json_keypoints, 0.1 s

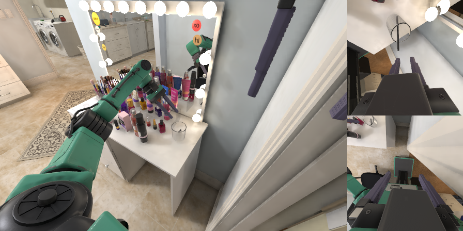R 331 -4 519, 0 0 -100, 0 -100 0, 80. L 545 313 204, 14 -67 -73, 90 -22 38, 28. Camera 125 47 613, 65 40 -65, 53 -85 0
{"right": {"points": [331.3, -3.8, 639.0, 331.0, 46.0, 518.9, 331.0, -54.0, 519.1]}, "left": {"points": [528.7, 393.0, 291.7, 567.1, 307.4, 213.2, 523.7, 318.2, 195.0]}}

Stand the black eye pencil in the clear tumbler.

{"right": {"points": [331.5, -4.2, 639.0, 331.3, 45.7, 518.9, 331.3, -54.3, 519.0]}, "left": {"points": [527.6, 397.1, 317.8, 565.8, 311.4, 239.2, 522.4, 322.3, 221.1]}}
